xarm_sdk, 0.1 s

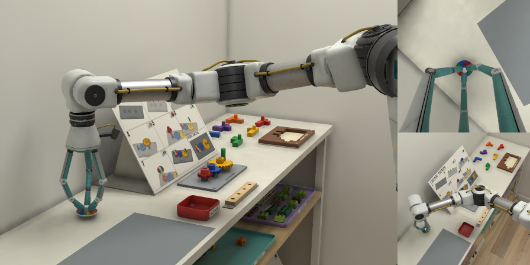R 686 -401 29, 0 0 -100, 10 100 0, 9, tips 0 -9 199, 11 6 199, -9 6 199. Base. Camera 521 1067 611, -7 -96 -26, -100 7 0
arm.set_servo_cartesian([685.7, -400.6, 29.4, -180.0, 0.0, 174.3])
arm.set_gripper_position(44)
arm.move_thumb(0.0, -8.9, 199.2)
arm.move_index(11.3, 6.4, 199.4)
arm.move_middle(-9.1, 5.9, 199.4)
base.move(0.0, 0.0, 0.0)

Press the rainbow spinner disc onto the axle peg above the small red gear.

arm.set_servo_cartesian([675.9, -400.9, 71.8, -180.0, 0.0, 174.3])
arm.set_gripper_position(0)
arm.move_thumb(0.0, -0.7, 196.4)
arm.move_index(0.7, 0.2, 195.4)
arm.move_middle(1.6, -0.8, 195.2)
